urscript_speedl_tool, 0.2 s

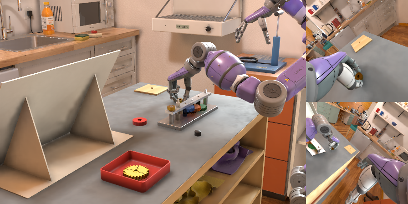R 396 274 1624, 0 100 0, -95 0 32, 96, tips 15 -12 123, 21 106 124, 4 106 125, -13 107 122. L 99 472 1492, 0 100 -1, 82 0 -57, 21, tips 15 -27 125, 24 -64 126, 7 -62 126, -10 -40 66. Base. Camera 489, 0 31 95, 100 1 0

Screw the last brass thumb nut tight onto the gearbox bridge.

speedl(in_tool([0.000, 0.000, 0.000, 0.00, 0.00, 0.00]), a=5) # right
rq_move(0) # right
set_thumb([0.000, 0.000, 0.000]) # right
set_index([0.000, 0.000, 0.000]) # right
set_middle([0.000, 0.000, 0.000]) # right
set_ring([0.000, 0.000, 0.000]) # right
speedl(in_tool([0.000, 0.000, 0.000, 0.00, 0.00, 0.00]), a=5) # left
rq_move(242) # left
set_thumb([0.005, -0.023, -0.005]) # left
set_index([-0.005, 0.010, -0.005]) # left
set_middle([0.000, 0.009, -0.003]) # left
set_ring([0.000, 0.000, -0.012]) # left
set_base([0.000, 0.000, 0.00])
